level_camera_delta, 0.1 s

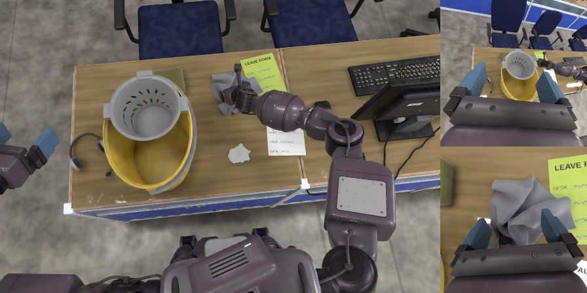R 55 1075 564, -24 74 63, 93 0 36, 94. L -371 549 188, 17 46 87, 99 -10 -14, 94. Camera 1902, 1 96 29, 100 -1 0

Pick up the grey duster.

R498522505500500500500 L500500500
